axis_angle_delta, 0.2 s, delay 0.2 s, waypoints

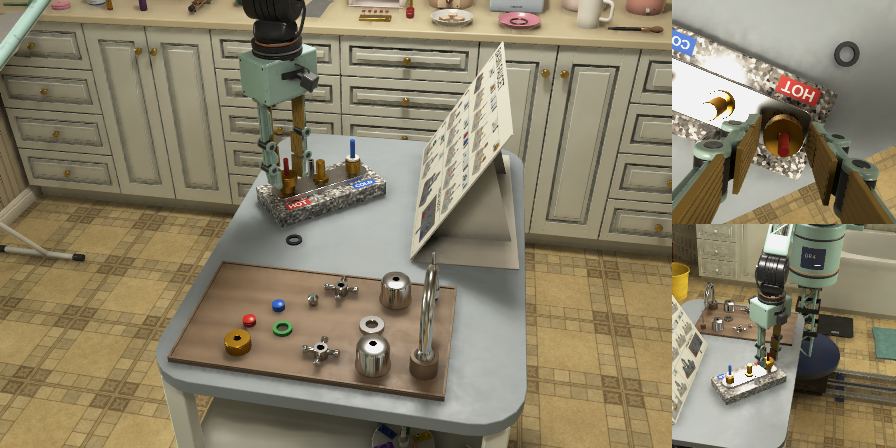R 984 -79 92, 0 0 -100, -83 55 0, 49. Base. Camera -140 -466 765, 80 21 -56, 23 -97 -3

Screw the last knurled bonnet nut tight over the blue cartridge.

position: -0.2 0.0 4.9; rotation: -0.26 -0.44 -0.86 0.3
base: 0.0 0.0 0.0
